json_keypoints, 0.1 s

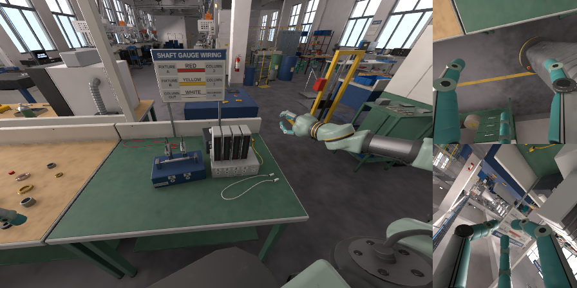R 520 -570 353, 97 -9 -20, 6 99 -15, 26, tips 0 -21 146, 18 11 146, -18 11 146. L 399 354 359, 0 0 -100, 0 -100 0, 142, tips 0 82 147, 71 -41 147, -71 -41 147. Base. Head -24 37. Camera 103 -37 656, 73 -33 -60, -41 -91 0
{"right": {"points": [402.8, -558.5, 377.3, 518.3, -592.3, 356.2, 521.2, -547.3, 349.5], "thumb": [0.0, -20.9, 146.4], "index": [17.9, 10.5, 146.5], "middle": [-17.9, 10.5, 146.4]}, "left": {"points": [399.4, 353.7, 478.7, 399.3, 272.8, 358.6, 399.3, 434.9, 358.8], "thumb": [0.0, 82.0, 146.6], "index": [71.1, -41.0, 146.5], "middle": [-71.1, -41.0, 146.5]}, "base": [0.0, 0.0, 0.000], "head": [-0.425, 0.638]}

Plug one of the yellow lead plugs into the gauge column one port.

{"right": {"points": [401.4, -574.4, 324.2, 501.7, -635.9, 291.3, 511.8, -593.9, 275.7], "thumb": [0.0, -21.0, 146.1], "index": [18.1, 10.7, 146.6], "middle": [-18.1, 10.7, 146.6]}, "left": {"points": [399.4, 353.9, 478.4, 399.3, 272.9, 358.4, 399.3, 435.0, 358.5]}}
